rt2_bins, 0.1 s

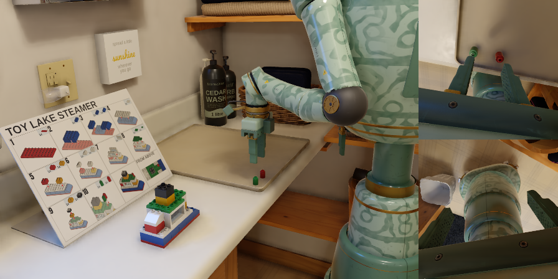R 251 -35 15, 0 0 -100, 0 -100 0, 110. L 115 342 82, 0 1 -100, 79 -62 0, 41. Base. Camera -943 589 522, 94 -10 -34, -12 -99 -5

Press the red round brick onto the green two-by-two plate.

0 128 128 128 128 128 128 0 130 125 125 128 127 130 159 128 128 128
